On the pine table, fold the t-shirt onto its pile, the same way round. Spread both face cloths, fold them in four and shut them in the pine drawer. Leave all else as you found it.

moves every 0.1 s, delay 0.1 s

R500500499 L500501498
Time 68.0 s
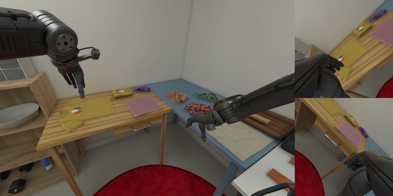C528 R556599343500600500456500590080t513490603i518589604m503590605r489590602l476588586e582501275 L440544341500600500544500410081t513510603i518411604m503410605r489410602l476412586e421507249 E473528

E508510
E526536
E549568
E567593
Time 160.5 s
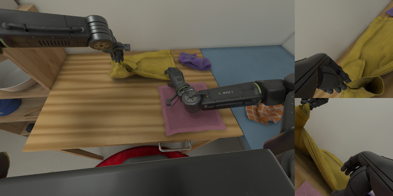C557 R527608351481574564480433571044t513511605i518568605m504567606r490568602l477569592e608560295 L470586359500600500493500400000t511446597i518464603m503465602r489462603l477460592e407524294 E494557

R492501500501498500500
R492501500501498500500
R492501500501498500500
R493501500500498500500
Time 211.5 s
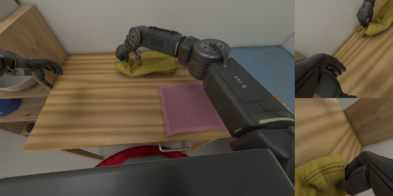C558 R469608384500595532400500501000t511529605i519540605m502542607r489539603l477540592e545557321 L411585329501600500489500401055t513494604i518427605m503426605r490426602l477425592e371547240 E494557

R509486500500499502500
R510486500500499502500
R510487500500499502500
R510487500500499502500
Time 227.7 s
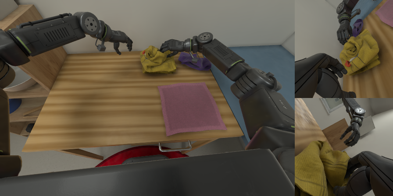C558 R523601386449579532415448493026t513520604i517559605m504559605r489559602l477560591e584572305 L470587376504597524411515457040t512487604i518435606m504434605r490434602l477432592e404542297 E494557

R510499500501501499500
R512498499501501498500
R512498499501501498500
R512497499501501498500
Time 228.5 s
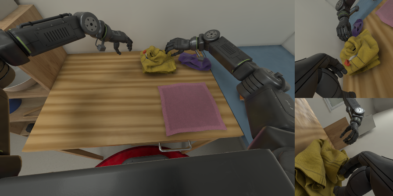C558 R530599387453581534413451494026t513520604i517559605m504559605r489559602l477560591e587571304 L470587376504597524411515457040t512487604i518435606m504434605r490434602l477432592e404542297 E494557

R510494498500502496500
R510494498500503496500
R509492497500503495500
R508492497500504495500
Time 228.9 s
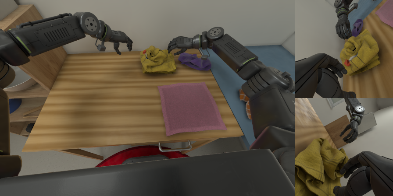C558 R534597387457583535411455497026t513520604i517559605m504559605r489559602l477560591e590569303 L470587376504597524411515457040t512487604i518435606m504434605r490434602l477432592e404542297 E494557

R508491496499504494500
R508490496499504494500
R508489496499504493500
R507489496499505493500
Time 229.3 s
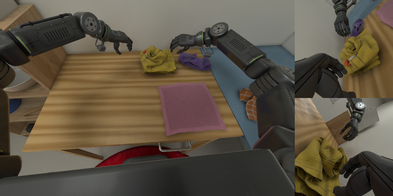C558 R537594386464586536408461501026t513520604i517559605m504559605r489559602l477560591e594566301 L470587376504597524411515457040t512487604i518435606m504434605r490434602l477432592e404542297 E494557

R506489496499505494500
R505490496499504494500
R504492496499503495500
R502494497499502496500
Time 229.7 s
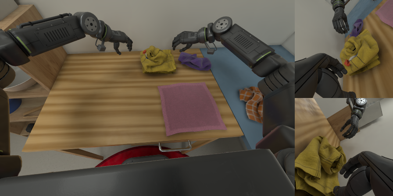C558 R539591385472589537406468507026t513520604i517559605m504559605r489559602l477560591e597562299 L470587376504597524411515457040t512487604i518435606m504434605r490434602l477432592e404542297 E494557

R501497498
R500498499500501499500
hold
hold
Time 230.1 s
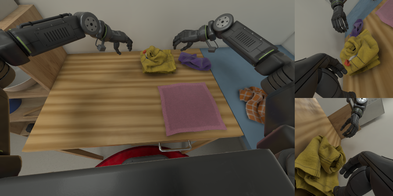C558 R540590385475590537405470508026t513520604i517559605m504559605r489559602l477560591e597560299 L470587376504597524411515457040t512487604i518435606m504434605r490434602l477432592e404542297 E494557

hold
R500501498500502500500t500499500i500501500m500501500r500501500l500501500e500496502
R500501498499503499500e501494500
R500500498498506499500
R500500498497508499500
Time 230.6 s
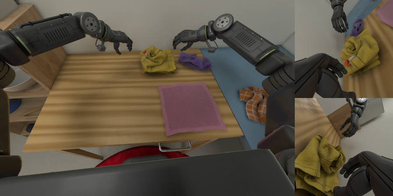C558 R540589384476590537405471510027t513519604i517559605m504559605r489560602l477561591e598560299 L470587376504597524411515457040t512487604i518435606m504434605r490434602l477432592e404542297 E494557

R500500498496510499500
R500500498496512498500
R500500498495514498500
R500500498495515498500
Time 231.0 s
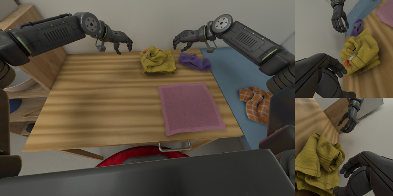C557 R543589386481592535406473520028t513519604i517560605m504559605r489560602l477561591e603557301 L473587378504597524411515456040t512487604i518435606m504434605r490434602l477432592e407542298 E494557

R499501498495515498500
R499501498495514498500
R499501498495514499500
R500501498495514499500
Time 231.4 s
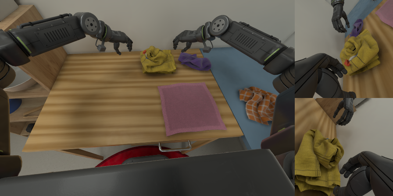C557 R543589386489594532410476537028t513519604i517560605m504559605r489560602l477561591e604554300 L473587378504597524411515456040t512487604i518435606m504434605r490434602l477432592e407542298 E494557

R499501498495514499500
R499501498495514499500e499487502
R499501498495515499500
R499501498495515500500
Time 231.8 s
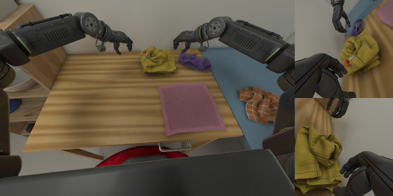C557 R543590386495596528417480552028t513519604i517560605m504559605r489560602l477561591e604551300 L473587378504597524411515456040t512487604i518435606m504434605r490434602l477432592e407542298 E494557

R499501498495515500500
R499501498495514500500
R499502498495514500500
R499502499495515501500
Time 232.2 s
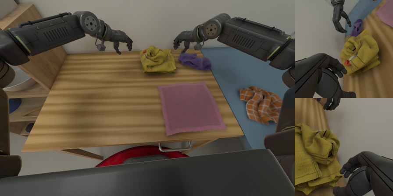C558 R541590383499597522428484567028t513519604i517560605m504559605r489560602l477561591e601548297 L470586376504597524411515457040t512487604i518435606m504434605r490434602l477432592e404542297 E494557

R499503498494516501500
R498504498494517501500
R498504498493518501500
R498505498494518502500
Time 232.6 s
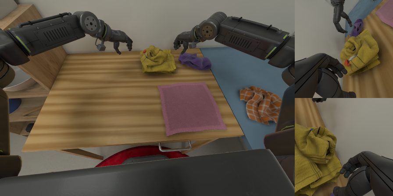C558 R541591383501599517439487578028t513519604i517560605m504559605r489560602l477561591e600547298 L470586376504597524411515457040t512487604i518435606m504434605r490434602l477432592e404542297 E494557

R498505498494518502500
R497506498494517502500
R496506498494516502500
R496506498494515502500
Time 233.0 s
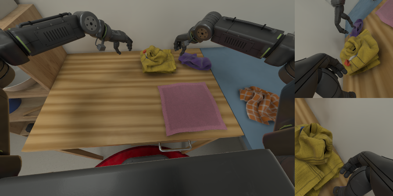C558 R540593382502600508459493591028t513519604i517560605m504559605r489560602l477561591e598547300 L470586376504597524411515457040t512487604i518435606m504434605r490434602l477432592e404542297 E494557

R496506499495513501500
R496506499496512501500
R495506498497510501500e491498507
R494506498498508501500e492498506
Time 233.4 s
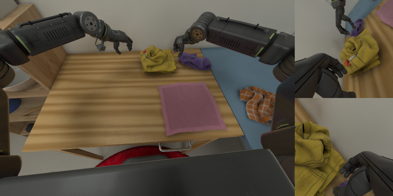C558 R539594382501600502474498596028t513519604i517560605m504559605r489560602l477561591e595547302 L470586376504597524411515457040t512487604i518435606m504434605r490434602l477432592e404542297 E494557

R491506498e491496506
R489506498500503500500e491499506 Le502499501
R489504498500502500500
R491503498
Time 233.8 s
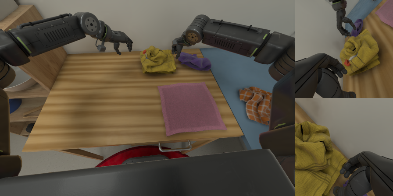C557 R539596384500600500480500598028t513519604i517560605m504559605r489560602l477561591e596546306 L473587378504597524411515456040t512487604i518435606m504434605r490434602l477432592e407542298 E494557

R494502498
hold
hold
hold
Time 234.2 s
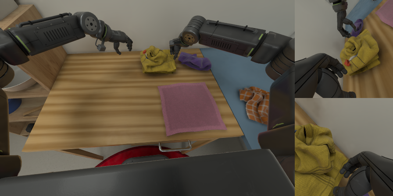C558 R534597381500600500482500598028t513519604i517560605m504559605r489560602l477561591e592547304 L470587376504597524411515457040t512487604i518435606m504434605r490434602l477432592e404541297 E494557

R498501498
R497501498
R495500498
R494500497500501500500
R492500497
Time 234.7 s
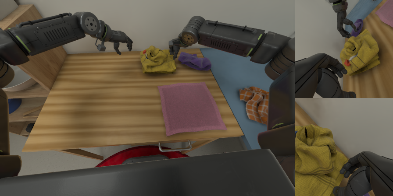C558 R533598381500600500482500598028t513519604i517560605m504559605r489560602l477561591e591547305 L470587376504597524411515457040t512487604i518435606m504434605r490434602l477432592e404541297 E494557

R490500497
R489500497500501500500
R488500497
R488501497500501500500
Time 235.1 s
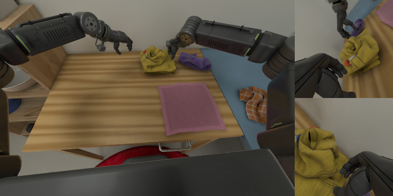C558 R530597381500600500483500599028t513519604i517560605m504559605r489560602l477561591e590547306 L470587376504597524411515457040t512487604i518435606m504434605r490434602l477432592e404541297 E494557

R489501497
R489501497500502500500
R489501497
R488501498
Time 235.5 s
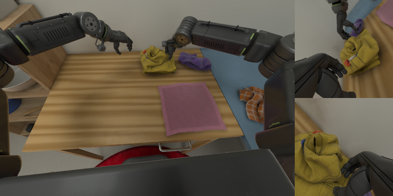C558 R527598380500600500484500599028t513519604i517560605m504559605r489560602l477561591e588547307 L470587376504597524411515457040t512487604i518435606m504434605r490434602l477432592e404541297 E494557

R489502498501501500500
R490502498
R491502498500501500500
R493502498500501500500
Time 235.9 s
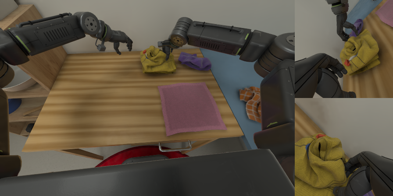C558 R523598380500600500486500599028t513519604i517560605m504559605r489560602l477561591e586547308 L470587376504597524411515457040t512487604i518435606m504434605r490434602l477432592e404541297 E494557

R495501499
R497501499500501500500
hold
hold
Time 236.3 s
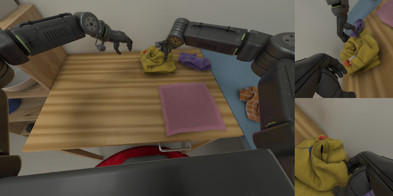C558 R521598380500600500487500599028t513519604i517560605m504559605r489560602l477561591e584547309 L470587376504597524411515457040t512487604i518435606m504434605r490434602l477432592e404541297 E494557

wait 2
Rt500505500i500495500m500495500r500495500l500495500
hold
Rt500505500i500495500m500495500r500495500l500495500
Rt500504500i500495500m500495500r500495500l500495500
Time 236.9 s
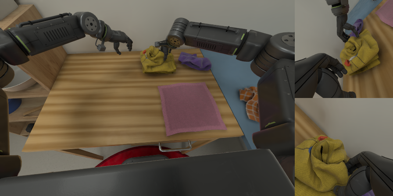C558 R521598380500600500487500599021t513522605i517556605m504556605r489557602l477558591e584547309 L470587376504597524411515457040t512487604i518435606m504434605r490434602l477432592e404541297 E494557

Rt500504500i500495500m500495500r500495500l500495500
Rt500504500i500495500m500495500r500495500l500495500
Rt500504500i500495500m500495500r500495500l500495500
Rt500505500i500495500m500495500r500495500l500495500
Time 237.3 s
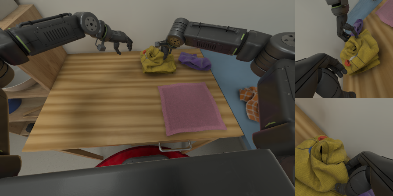C558 R521598380500600500487500599011t513527605i517551605m504550605r489551602l477552591e584547309 L470587376504597524411515457040t512487604i518435606m504434605r490434602l477432592e404541297 E494557

Rt500505500i500495500m500495500r500495500l500495500
Rt500505500i500494500m500495500r500495500l501495500
Rt500505500i500494500m500494500r500495500l501495500
Rt500507499i500493498m500494499r500495500l500495500
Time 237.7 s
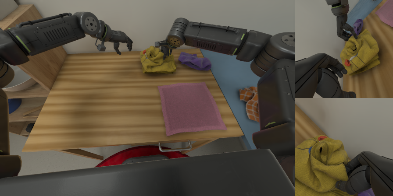C558 R521598380500600500487500599003t513530605i517546606m504545606r489545602l476546592e584547309 L470587376504597524411515457040t512487604i518435606m504434605r490434602l477432592e404541297 E494557

Rt500508499i500493498m500493499r500494500l500495500
Rt501513496i500493497m500496497
Rt502521492i499488496m501493496
Rt503528488i498485493m501491494
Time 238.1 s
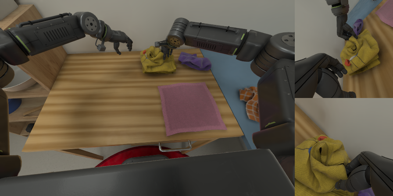C558 R521598380500600500487500599001t513530606i518544606m503544607r489539603l476540592e584547309 L470587376504597524411515457040t512487604i518435606m504434605r490434602l477432592e404541297 E494557

Rm501491496
hold
R499501499
hold
hold
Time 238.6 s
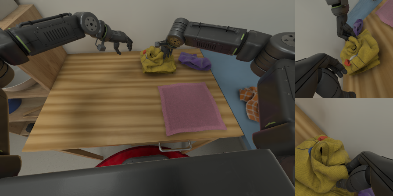C558 R521598380500600500487500599000t512533605i518544606m504542606r489538602l477540592e584547309 L470587376504597524411515457040t512487604i518435606m504434605r490434602l477432592e404541297 E494557

hold
hold
R500501500
hold
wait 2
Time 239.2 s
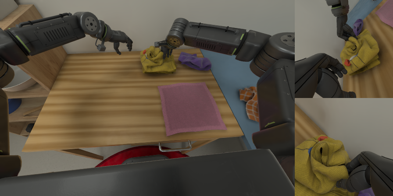C558 R521598380500600500487500599000t512533605i518544606m504542606r489538602l477540592e584547309 L470587376504597524411515457040t512487604i518435606m504434605r490434602l477432592e404541297 E494557

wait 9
R501500499
R502500498500500501500
R503499497500500502500
R505499496500500503500
R506498495500500504500
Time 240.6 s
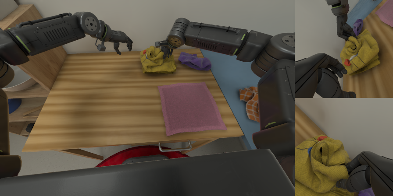C558 R521598380499600500487500599000t512533605i518544606m504542606r489538602l477540592e584547309 L470587376504597524411515457040t512487604i518435606m504434605r490434602l477432592e404541297 E494557

R508498494499500505500
R508498493499500506500
R508498493499500507500
R508499493499500507500
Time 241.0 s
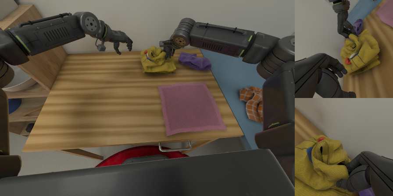C558 R523598378494600499487500599000t512533605i518544606m504542606r489538602l477540592e588548307 L470587376504597524411515457040t512487604i518435606m504434605r490434602l477432592e404541297 E494557

R508500493499500507500
R508500494499500507500
R508501493499500507500e513500492
R508501493499500508500
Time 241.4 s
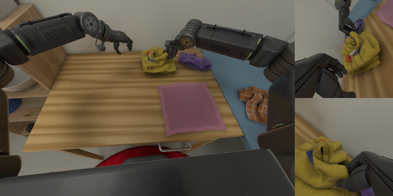C558 R526597376486599498487500599000t512533605i518544606m504542606r489538602l477540592e593549304 L470587376504597524411515457040t512487604i518435606m504434605r490434602l477432592e404541297 E494557

R509502493499500508500
R508503493499500508500
R508504493499500508500
R508504493498500509500
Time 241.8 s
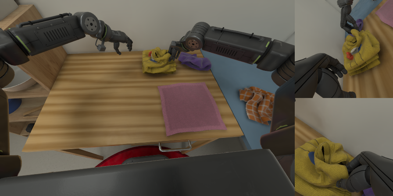C558 R528598374476597497487500599000t512533605i518544606m504542606r489538602l477540592e597550301 L470587376504597524411515457040t512487604i518435606m504434605r490434602l477432592e404541297 E494557

R507504493498499509500
R507505494499499509500
R506504494499500507500
R505504495499500506500
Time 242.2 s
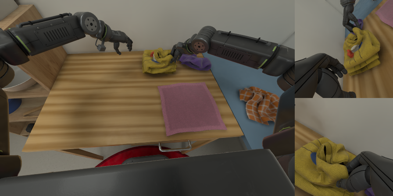C558 R530599372466594495487500599000t512533605i518544606m504542606r489538602l477540592e601552297 L470587376504597524411515457040t512487604i518435606m504434605r490434602l477432592e404542297 E494557

R503503496499500504500
R501502498500500503500
hold
R500501499
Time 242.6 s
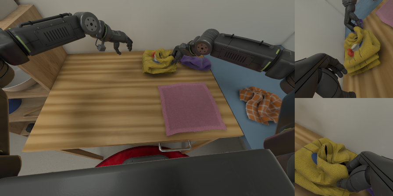C558 R531600371462592495487500599000t512533605i518544606m504542606r489538602l477540592e603553295 L470587377504597524411515457040t512487604i518435606m504434605r490434602l477432592e404542297 E494557

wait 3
Rt503524490i498485494
Rt502517493i499490496m500497497r500504500l499504501
Rt501503498i499501499m499505499r499511500l499509501
Rt501493499i499509499m499510498r500514500l500513500
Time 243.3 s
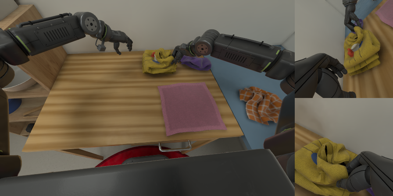C558 R531600371462592495487500599000t512533605i519545606m504543606r489540602l476541592e603553295 L470587377504597524411515457040t512487604i518435606m504434605r490434602l477432592e404541297 E494557

Rt501491500i499511500m499511499r501509500l500512500
Rt501490500i499509499m500508500r501508500l501506499
Rt500495500i500504499m500503500l501504500
Rt500499500i500499500r500503500
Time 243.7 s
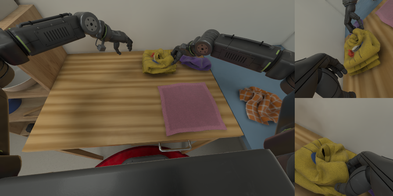C558 R531600371462592495487500599017t513525604i517555605m503554605r490552602l477554592e603553295 L470587377504597524411515457040t512487604i518435606m504434605r490434602l477432592e404541297 E494557

Rl500502500
hold
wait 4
R501499499
R503499499500500501500
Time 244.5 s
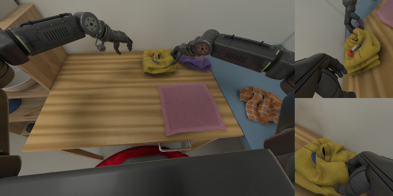C558 R531600371462592495487500599016t513525605i518553606m503554605r489554602l477556592e603553295 L470587377504597524411515457040t512487604i518435606m504434605r490434602l477432592e404541297 E494557

R505497499500500502500
R507497500499500503500
R509496501499500504500
R511495501499500504500
